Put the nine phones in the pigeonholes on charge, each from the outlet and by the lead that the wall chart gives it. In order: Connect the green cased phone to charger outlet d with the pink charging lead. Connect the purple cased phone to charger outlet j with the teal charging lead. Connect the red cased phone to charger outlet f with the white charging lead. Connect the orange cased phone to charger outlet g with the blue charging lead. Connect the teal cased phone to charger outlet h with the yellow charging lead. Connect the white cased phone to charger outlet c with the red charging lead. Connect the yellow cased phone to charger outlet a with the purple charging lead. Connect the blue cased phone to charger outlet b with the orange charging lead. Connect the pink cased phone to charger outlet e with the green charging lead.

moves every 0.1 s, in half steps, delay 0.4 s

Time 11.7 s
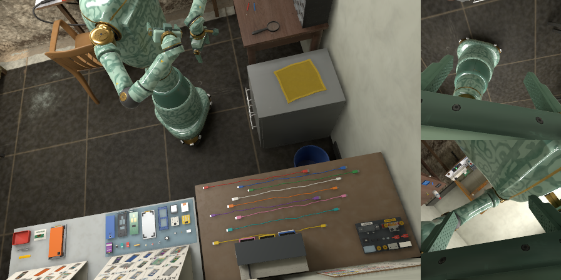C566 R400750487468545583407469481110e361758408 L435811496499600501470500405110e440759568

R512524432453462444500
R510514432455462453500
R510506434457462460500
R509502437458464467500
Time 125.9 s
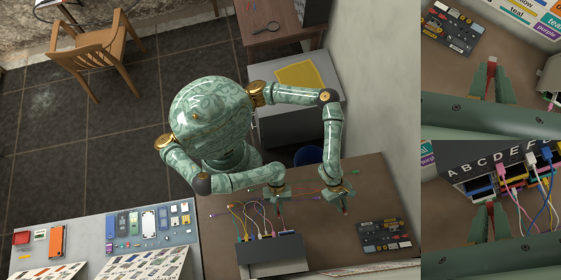C566 R514842292505576436400500493011e442783316 L578843295527576442409500458014e567786398

R498578493e506554494
R499560489e502546494
R499544489e503536497
R500524494
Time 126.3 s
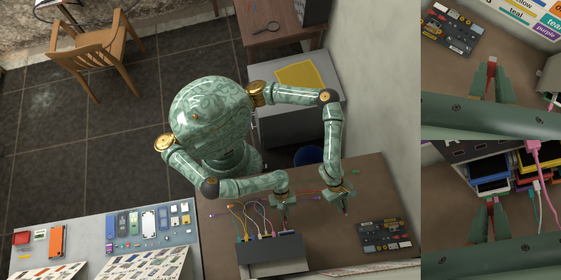C566 R518862290509576436401500487011e445797314 L578843295528576442409500458014e567786398

hold
hold
hold
hold
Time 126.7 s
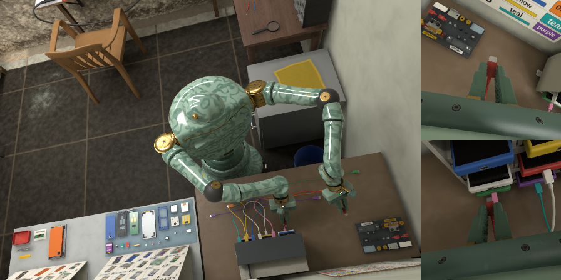C566 R518872288509577436401501487011e446804314 L578843295528576442409500458014e567786398

R494500494
R490500486
R493500483
R498500482
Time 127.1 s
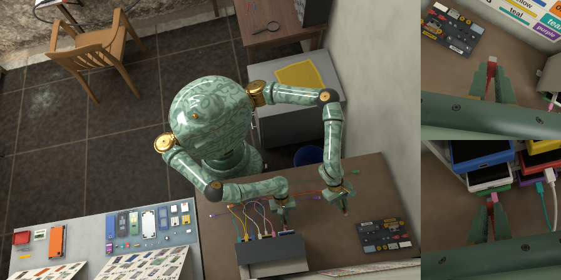C566 R518873288509577436401501487011e446804314 L578843295528576442409500458014e567786398

R501498477
R503498473
R502498475
R503498480
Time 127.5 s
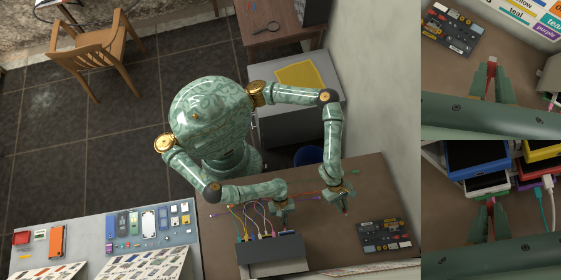C566 R517873285509577436401501487011e445804312 L578843295528576442409500458014e567786398

R501498477
R502498475
R501498477
R501498477494500498500
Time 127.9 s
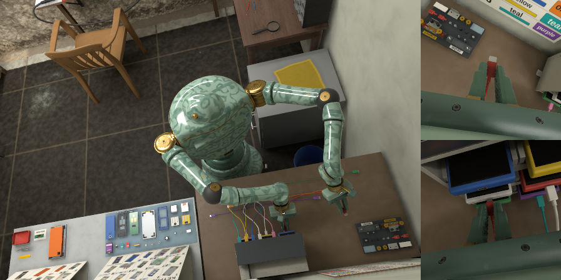C566 R518873281509577437401501487011e445806312 L578843296528576442409500458014e567786398

hold
hold
R500498487
R499498496494500498510
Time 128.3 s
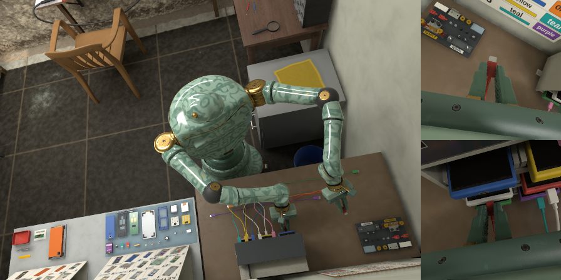C566 R518873280508578438401500487011e445806312 L577842296528576441409500458014e567786398

R499498497496500499508
hold
hold
R500496506
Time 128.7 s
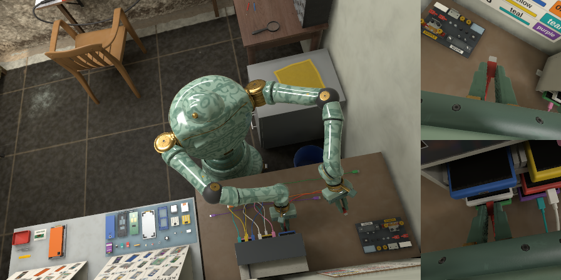C566 R518873280509577437401501487012e445806312 L578843295528576442409500458014e567786398

R498488512
R498474518
R497450520
R497428520
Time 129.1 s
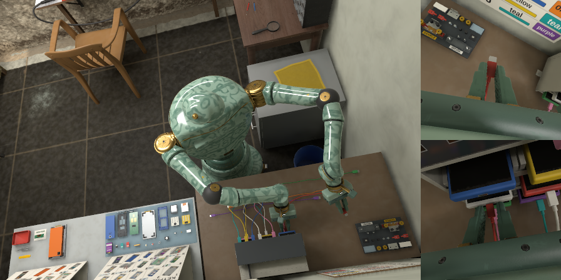C566 R518872280509577436401501487019e444805312 L578843295528576442409500458014e567786398

R498414512
R499408504 L496498501500502500500
R498404499 L482498498500504500500
R491410501500502500506 L461498497500506500500
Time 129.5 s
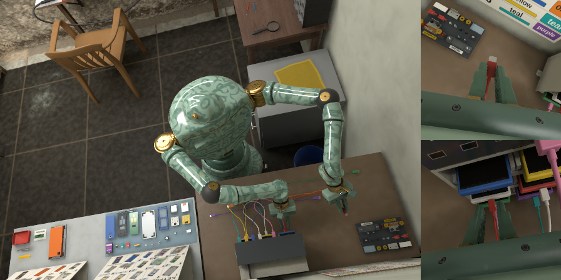C566 R517863284509576436401501487019e443798312 L578843295528576442409500458014e567786398

R454446510500512500500e470462490 L432496494500508500500
R414484517499520502500e449466476 L408496490500512500500
R390500518500526500500 L394496487500514500500
R385504520500528500500 L390496488500514500500
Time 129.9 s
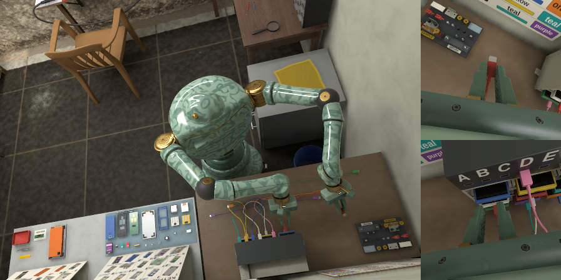C566 R516843284509577436401501487025e441785314 L574843295526576441408500460014e566786398

R385504522499528502500 L390496488502514501500
R387504523499526502500 L390498488502516501500
R387504523501526503500 L390496488500516500500
R385504522501528503500 L390498488500514500500
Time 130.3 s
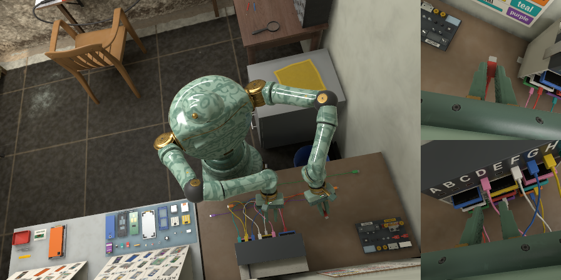C566 R496841288499576435400501504025e429778308 L552842292521576439405500469014e563782393

R384504524501528503500e440492484 L390498488499514502500
R385504522500528500500 L397500486499514502500
R387504523500528500500 L420514479500512500500
R389502523501528503500 L444526473
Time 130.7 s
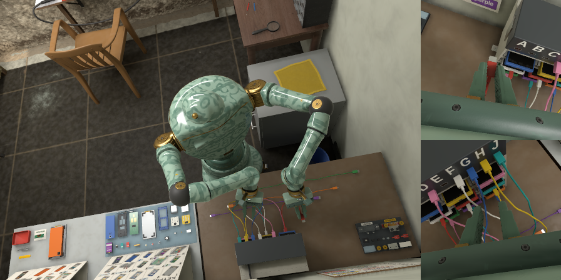C566 R472842293486576437403501523025e416772305 L529842289514577438402501479014e556780384

R391504522501528503500 L467532474500504500500
R398504520501526503500 L484530478
R420504517501518503500 L494518487
R445502513499514502500
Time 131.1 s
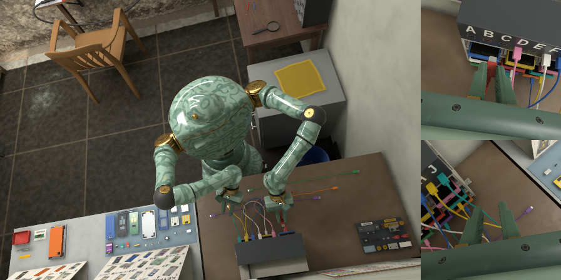C566 R448842297474576441409501541025e401771302 L511845284509577437401500487014e548781374

R470502507
R490500503
L502500501
hold
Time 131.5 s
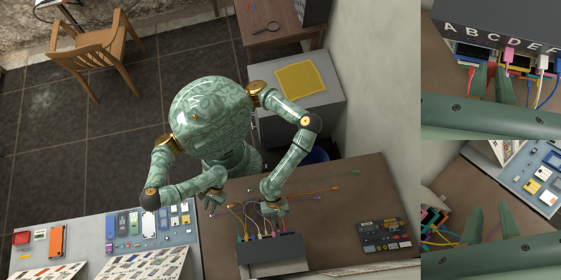C566 R430843300466576445416500554025e390770302 L509849281508577437401500488014e546784371

hold
L506498494
L511498485
L510498482
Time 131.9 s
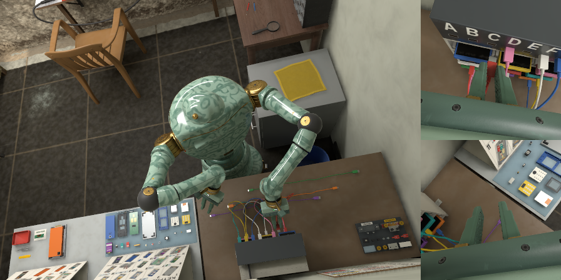C566 R429843301465576446416500555025e389770302 L509849281508577437401500488014e546784371

L505498485
L501498485
L500498487
L501498484
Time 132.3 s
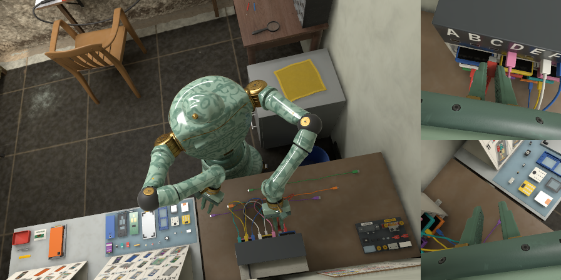C566 R429843301465576446416500555025e390770302 L511849279508577437401500488014e545785370

L503498480
L504498476
L505498472
L504498476
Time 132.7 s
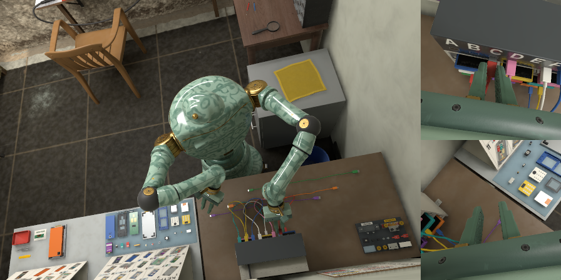C566 R429843301465576446416500555025e390770302 L511849276508577437401500488014e544786369

hold
L505498479494500500500
hold
L505500480
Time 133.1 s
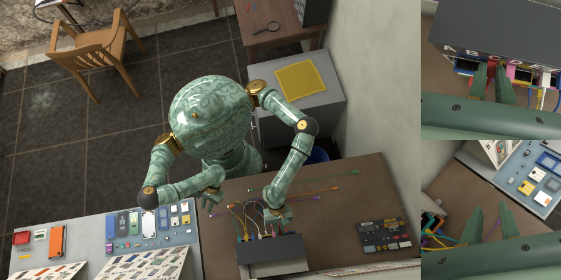C566 R429843302465576446416500555025e390770302 L511849274508579439401500487014e542787367

L504500489
L503498497494500498510
L501498498496500499505
hold
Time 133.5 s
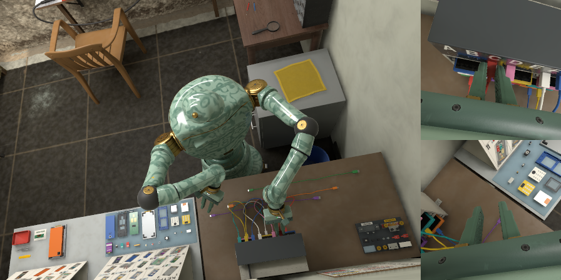C566 R429843302465576446416500555025e390770302 L511849274508579439401500487014e542787367

L499500504
R499502502 L501496504
R497514503500504500500 L499482510
R494532504500508500500 L502466520
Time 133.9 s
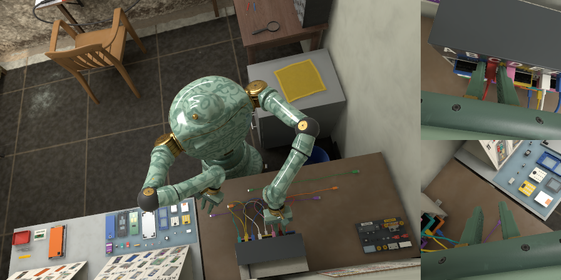C566 R429843300464576446416500555025e389771302 L511849273508577437401500487019e543786367

R491556508501512498500 L518462536500490500500
R488574511501516498500 L538468549500478500500
R485586512502520501500e527570471 L556480553500468500500
R485594512502522501500e528582474 L566492554500462500500
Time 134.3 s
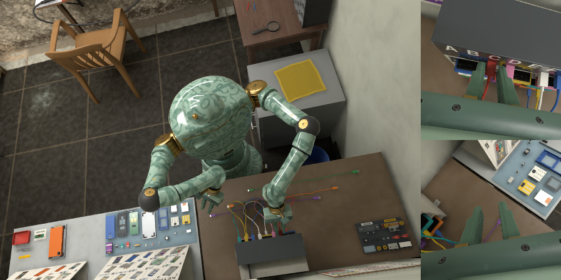C566 R429847301463576447418500557025e391773300 L511845276508577437401500487019e544784370

R485596512500522500500e521584475 L570498555500460500500
R488592511501520498500 L571500558500460500500
R499580502501516498500 L571498558500460500500
R511562493500512500500 L571498558501460498500
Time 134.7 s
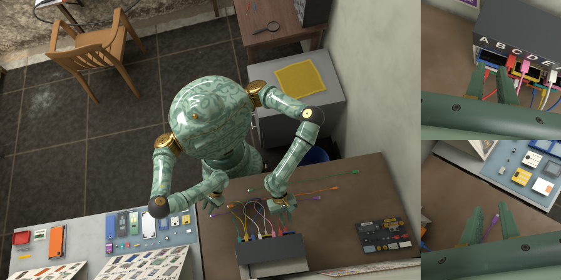C566 R426865303456577453427499568025e397787295 L522841287521577440406500466019e549777378

R520540486500506500500 L571500558503460499500
R523522482 L570502555502460501506
R517508489 L563512551500458500500
L555528544500458500500
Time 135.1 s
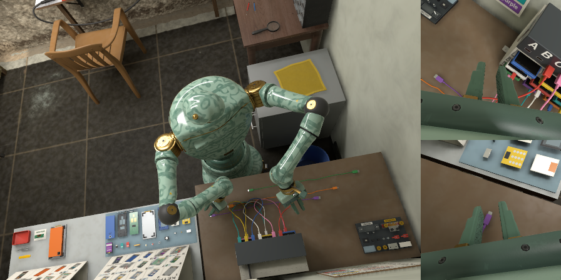C566 R426883303450577459436500577025e401802292 L537841299538577448419500441019e553774385

L541552535500460500500
L531570527501462498500
L524578523501462498500
L523580520500460500500
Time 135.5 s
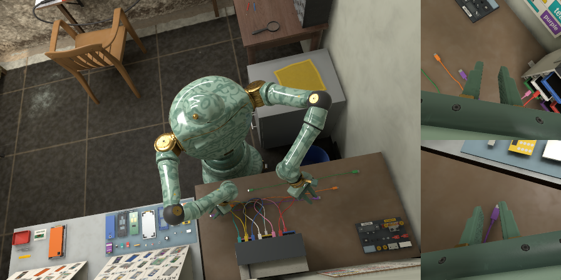C566 R429886301450577460437500578025e404804292 L551844310551577462441499420025e556774389

L523582520500460500500
L521582520500462500500
L517586518500468500500
L514588515500474500500
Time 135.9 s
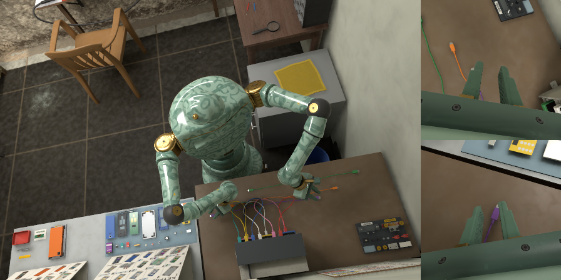C566 R429885301450577460437500577025e404804292 L557860315560577478466500406025e555781381

L508574509500486500500
L501552503
L497526501
hold
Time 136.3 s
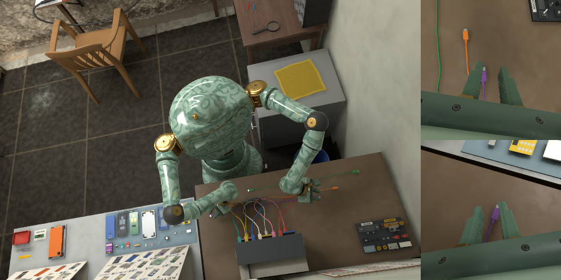C566 R429885301450577460437500577025e404804292 L561879319564577494491500400025e553794374

hold
hold
R497510503500498500504
R492520504
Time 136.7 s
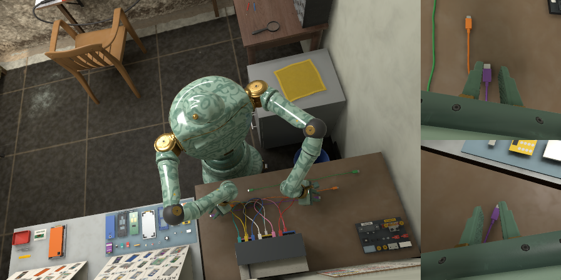C566 R429885301450577460437500577025e403804292 L561886319564577495493500400025e552799372

R493526502500498500500
R496526501500498500500
R497524501 L493500502500506500500
R499520502 L487498502500510500500
R499512502 L480498502500514500500
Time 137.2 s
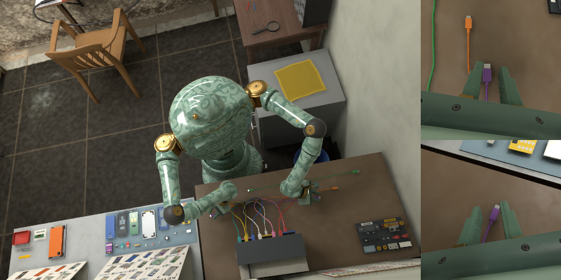C566 R428888301451577459436500577029e404806292 L561886319564577495492500400025e552799372

R499506502498500499471 L479498499500516500500
L481498500500514500500
L483498501500512500500
L489498501
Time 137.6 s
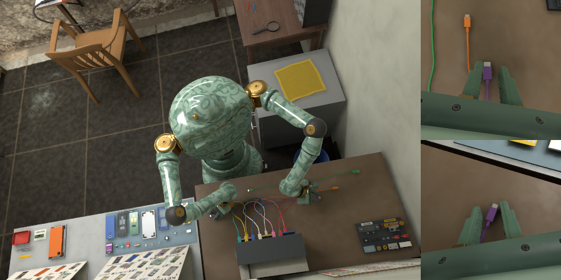C566 R428893301451577459436500577029e405809292 L559886319564577492487500401025e553798372

hold
hold
L488508498500502500489
L477518499500504500500
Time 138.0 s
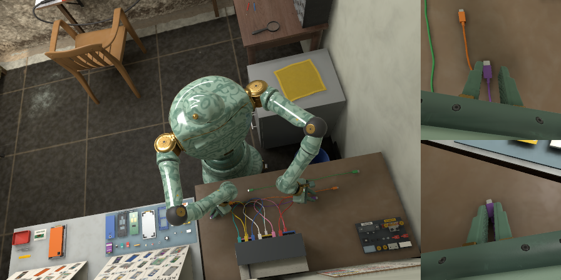C566 R428893301451576458435501576011e405809292 L555886319563577486478500403025e553797372

L473524497498504499500
L477528499497504501500
L485526499
L496522501
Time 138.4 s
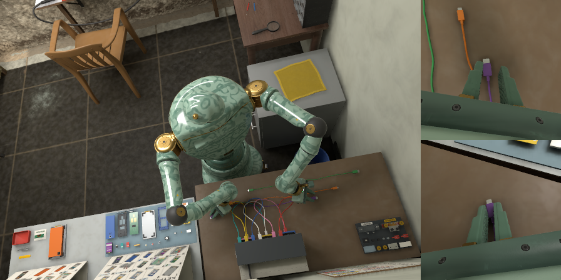C566 R428893301451576458435501576011e405809292 L553887319562577485476500403014e551798371

L500512500
L500504500500500500513
L499500502
hold
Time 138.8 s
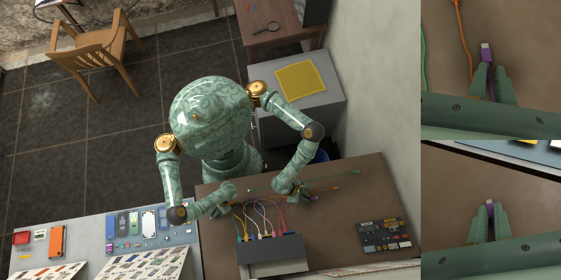C566 R428893301451576458435501576011e405809292 L550893319562577483474499403014e550802369

hold
L501500503
L512500502
L525502502
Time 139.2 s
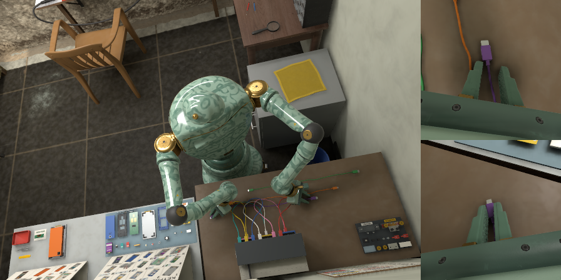C566 R428893301451576458435501576011e405809292 L550894319562577483474499403027e550803369

L531502502
L531502502
L522502499
hold
hold
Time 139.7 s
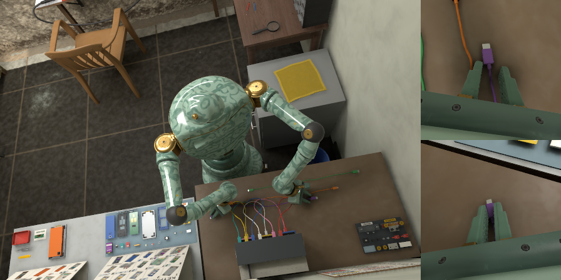C566 R428893301451576458435501576011e405809292 L552894319562577483474499403027e552803371

L503502499501500498473
hold
hold
hold
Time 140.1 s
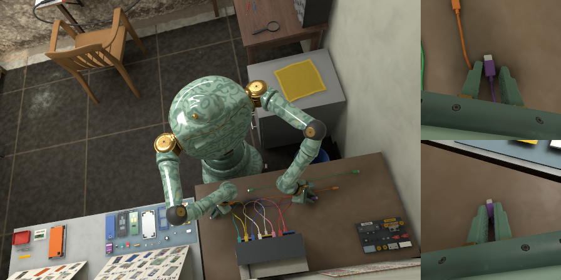C566 R428893301451576458435501576011e405809292 L556894319562577483475499403027e553803372

hold
hold
R498486506 L499484504
R498466512 L496464511
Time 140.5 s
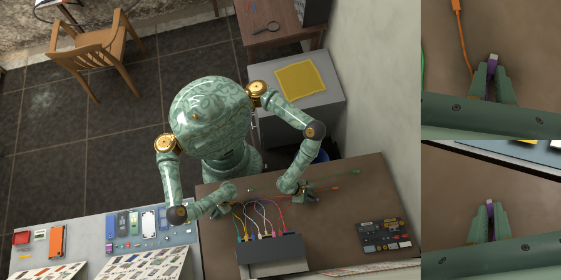C566 R428893301451576458435501576011e405809292 L556894319562576484475500403014e552803371

R503444535 L489444532499502502500
R504434563 L481434555500506500500
R501432578e528476510 L482434572500514500500
R497432577 L483434575500520500500
R500418551 L486420548501516498500
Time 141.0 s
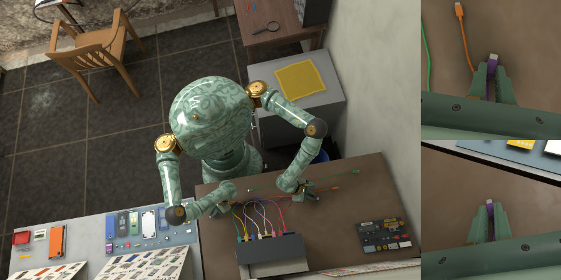C566 R428887304451577459435500576011e405805292 L555887322562577483474500404014e554797374

R512406515502498501500 L489408513503510499500
R537416483502486501500 L494426485503518499500
R560434467499472502500 L500456470500530500500
R574444462497464501500 L503470465500536500500
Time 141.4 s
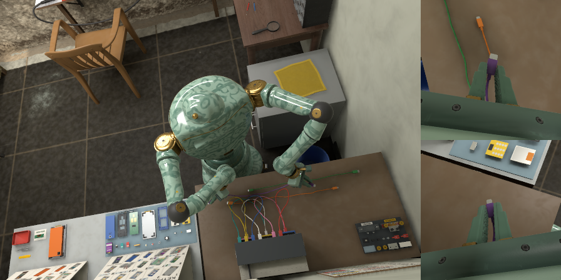C566 R428871319451577458435501576011e410797294 L551872335559576475462499407014e559783386

R579446461498464499500e515450524 L503472465500538500500
R575444460500464500500 L501472466498538499500
R575446460500464500500 L501472466498538499500e526516541
R577450461499464497500 L503472467500538500500e530524542
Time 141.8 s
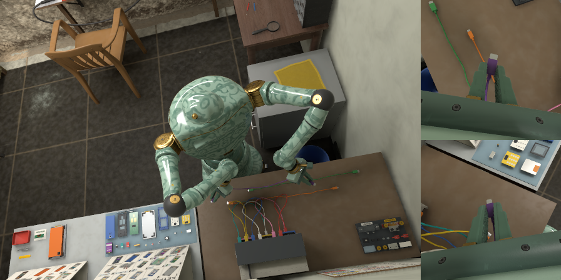C566 R440855313459577450423500564011e412782299 L551860330553577465445500416014e560776394

R579456461499464497500 L504474470500538500500e527528539
R579470459498464499500 L503472467498538499500e524528536
R582486456500464500500 L501472466498538499500
R587498456501464498500 L503472467498538499500
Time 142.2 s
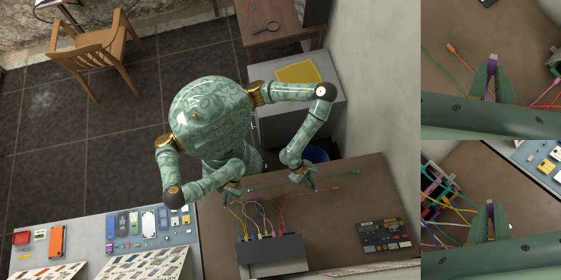C566 R456844305473577442409500541011e413773304 L552854323541577451424500435014e565778402

R589504454499464497500 L502472469500538500500e513522519
R589508454499464497500 L500474468500538500500
R586514457499466497500 L501476473500534500500
R567536466499472497500 L501480479500528500500
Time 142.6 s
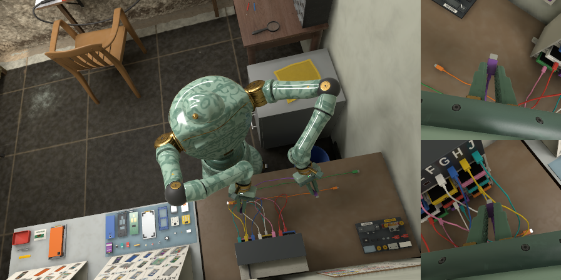C566 R474840296489577437401499516011e417772306 L552849315526576441409500459014e568782409

R547562474499480497500 L501484485500520500500
R525574483501490498500
R507572492500496500500e513550487 L499498497
R499560496e504546487
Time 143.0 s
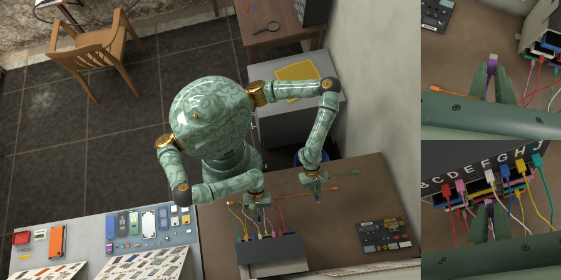C566 R492844287505576436400500492011e423779305 L553844309510577437401499483014e570784411

R499544496e504530493
R499526497e503518497
Re499508497
R497500501
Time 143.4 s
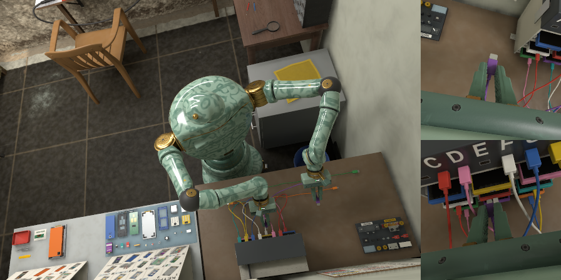C566 R496858284509576436401500487011e426789302 L553843308508577436401499487014e570784410

hold
hold
L499498502
R497498497
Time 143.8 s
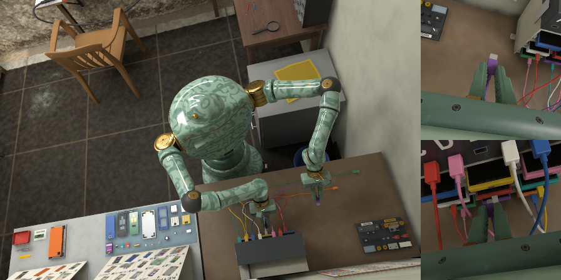C566 R496861283509576436401500487011e426792302 L553843308508577436401499487014e570784410

R492498487
R490498480
R496498482
R501500485
R503500486
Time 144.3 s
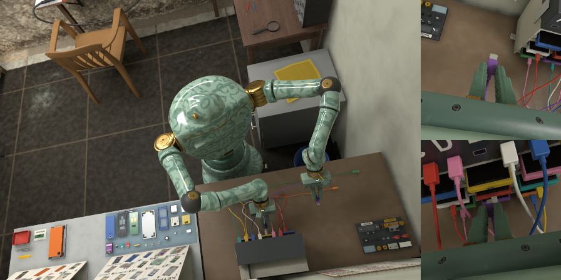C566 R495861282509576436401500487011e425792301 L553843308508577436401499487014e570784411

R501498485
R499498483
R501498477
R503498473
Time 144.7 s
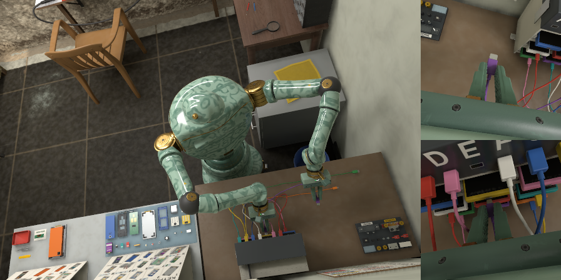C566 R495861278509576436401500487011e424792300 L553843308508577436401499487014e570784411

R503500473
R501498477
hold
hold
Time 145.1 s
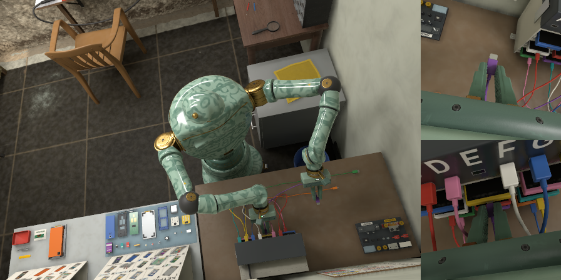C566 R495861277508577437401500486011e424793300 L553843309508576436401499487014e570784411

R500500487
R499500496494502498510
R499500497496500499508
hold
R499498502498500499500
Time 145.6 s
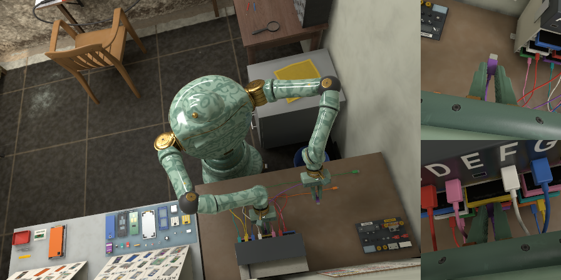C566 R495861277508578438401500486011e424793300 L553843309508576436401499487014e570784411

R501496504
R499488510
R498474518 L496498499
R497454522 L482498490
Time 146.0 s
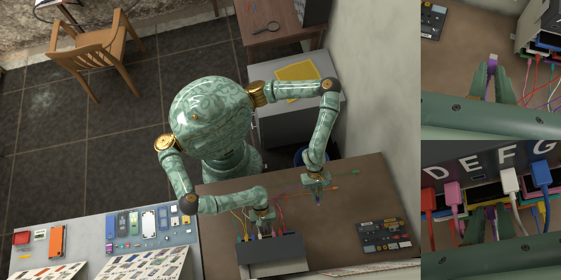C566 R495861276509577436401500487019e424793300 L553843308508577436401499487014e570784410

R495436520 L465498478
R496422511 L442496459
R492420506500502500500 L421494446501500498500
R459450520500514500500 L411494438
